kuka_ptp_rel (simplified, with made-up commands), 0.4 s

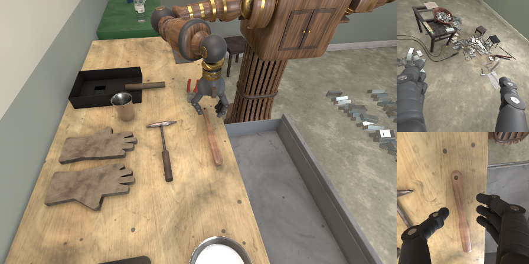R joints 3 82 118 -96 95 119, 424 -461 234, 2 0 -100, 3 100 0, 48, tips 0 -34 144, 23 32 146, 0 32 146, -23 32 146. L joints 41 95 111 -117 100 -27, 452 628 584, 54 56 -63, 79 -60 15, 126, tips 0 76 145, 23 -74 147, 0 -74 147, -23 -74 147. Torso joints 710. Camera 958 -592 745, -65 11 -76, 16 99 1

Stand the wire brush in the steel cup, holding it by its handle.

R: PTP_REL {A1 0.58, A2 -5.75, A3 -1.73, A4 -5.07, A5 3.16, A6 -4.14}
R: GRIP(38.5)
R: SET_thumb({thumb_x 0.0, thumb_y 5.1, thumb_z 0.0})
R: SET_index({index_x 0.0, index_y -6.4, index_z 0.0})
R: SET_middle({middle_x 0.0, middle_y -6.4, middle_z 0.0})
R: SET_ring({ring_x 0.0, ring_y -5.5, ring_z 0.0})
L: PTP_REL {A1 2.06, A2 -2.62, A3 0.07, A4 -1.97, A5 2.47, A6 -1.39}
